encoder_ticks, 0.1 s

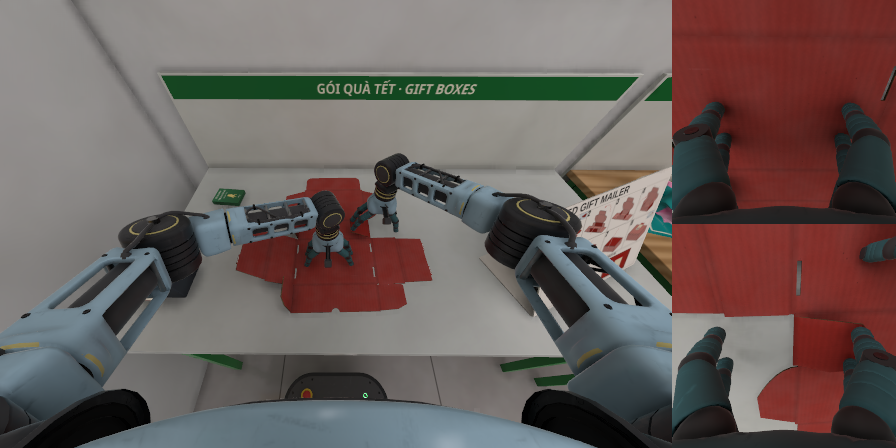R joints 73 19 -90 55 82 -75 -54, 577 -129 39, -1 5 -100, -2 100 5, 112, tips 19 -66 131, 19 73 128, -19 74 128, -19 -66 131. L joints 67 15 -92 78 69 -78 -23, 467 22 14, 1 0 -100, -2 100 0, 112, tips 19 66 131, 19 -67 130, -19 -67 131, -19 66 132. Torso joints 725. Base. Head 0 52. Camera 126 1 618, 62 0 -79, 0 -100 0
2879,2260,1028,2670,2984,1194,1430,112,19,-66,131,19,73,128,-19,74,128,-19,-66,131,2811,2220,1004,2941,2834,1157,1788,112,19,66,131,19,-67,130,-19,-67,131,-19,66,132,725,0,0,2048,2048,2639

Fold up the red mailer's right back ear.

2885,2242,1000,2648,2997,1206,1430,111,19,-66,132,19,63,132,-19,63,132,-19,-66,131,2803,2221,1002,2932,2835,1167,1778,102,19,62,132,19,-63,133,-19,-65,132,-19,61,134,722,0,0,2048,2047,2639
